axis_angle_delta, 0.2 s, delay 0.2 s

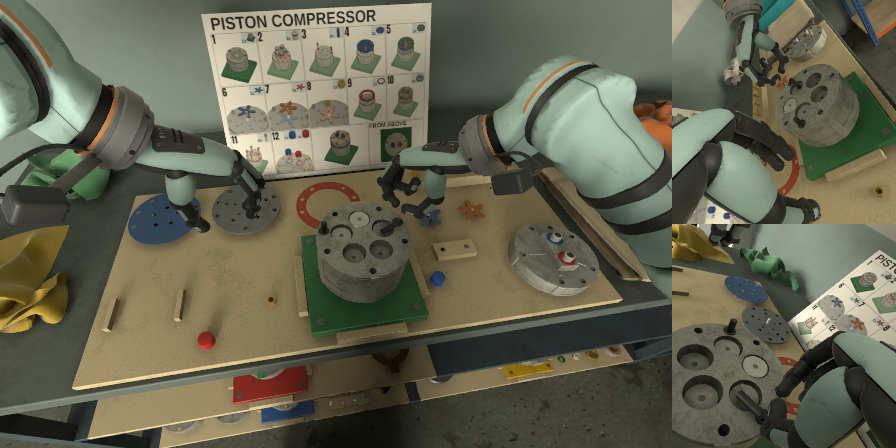R 480 -90 149, -19 24 -95, 67 74 5, 0, tips 15 30 90, 16 46 91, 6 37 56. L 430 115 198, -1 0 -100, -44 90 0, 38, tips 13 -13 105, 18 -64 106, 3 -64 105. Base. Head -1 37. Camera 207 -1 459, 63 -1 -78, -2 -100 0

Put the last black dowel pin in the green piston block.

right position: -0.4 0.2 -0.5; rotation: 0.47 0.56 -0.68 13.2; gripper: 0.9; thumb: 0.0 -0.6 0.0; index: -0.2 0.9 0.1; middle: 0.0 -0.1 0.6
left position: 0.0 0.0 0.0; gripper: 3.9; thumb: 0.0 0.1 0.0; index: 0.0 -0.1 0.0
base: 0.0 0.0 0.0
